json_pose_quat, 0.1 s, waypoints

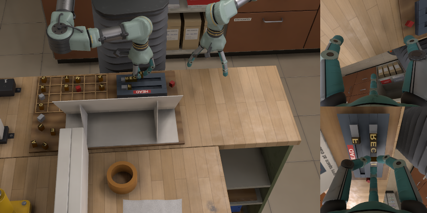R 396 -7 922, 0 -1 -100, -80 59 0, 17, tips 0 -16 147, 15 9 147, -14 8 146. L 443 261 990, 0 0 -100, 0 -100 0, 142, tips 0 82 147, 71 -41 147, -71 -41 147. Base. Camera 1572 -190 2214, -60 14 -78, 19 98 2
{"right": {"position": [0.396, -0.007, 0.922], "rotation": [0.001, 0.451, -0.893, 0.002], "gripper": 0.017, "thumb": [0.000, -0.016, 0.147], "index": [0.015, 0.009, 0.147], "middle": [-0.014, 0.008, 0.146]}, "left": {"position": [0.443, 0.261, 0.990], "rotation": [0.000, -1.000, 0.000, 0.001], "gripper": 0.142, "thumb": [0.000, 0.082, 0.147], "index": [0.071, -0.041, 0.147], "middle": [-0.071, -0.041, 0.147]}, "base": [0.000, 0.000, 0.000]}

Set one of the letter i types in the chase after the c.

{"right": {"position": [0.397, -0.007, 0.911], "rotation": [0.006, 0.447, -0.894, 0.017], "gripper": 0.002, "thumb": [0.000, -0.011, 0.146], "index": [0.010, 0.005, 0.145], "middle": [-0.011, 0.006, 0.144]}}
